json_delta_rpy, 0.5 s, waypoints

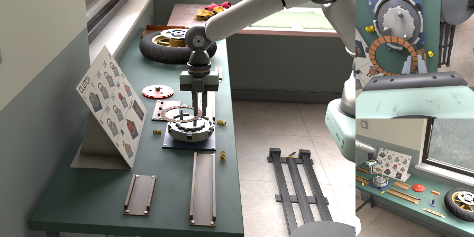R 587 182 134, -6 4 -100, -99 8 6, 14. Base. Camera 586 1380 700, 5 -90 -44, -100 -6 2

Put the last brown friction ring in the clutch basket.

{"arm": {"position": {"x": -24.7, "y": -77.5, "z": -6.7}, "rotation": {"roll": -1.9, "pitch": 2.1, "yaw": 4.6}, "grip": 0.06}, "base": {"forward": 0.0, "left": 0.2, "turn_left": 0.0}}
